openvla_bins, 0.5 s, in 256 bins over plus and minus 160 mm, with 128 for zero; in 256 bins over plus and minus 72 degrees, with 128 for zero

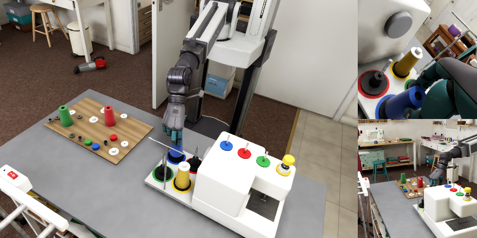R -6 74 940, -4 77 63, -13 62 -77, 32, tips 15 21 122, 24 68 123, 6 68 123, -8 29 64, -17 31 56. Base. Camera 798, 6 -76 -65

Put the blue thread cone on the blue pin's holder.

127 138 137 128 128 128 48 129 128 128 128 128 128 128 128 128 128 128 128 128 128 128 128 128 128
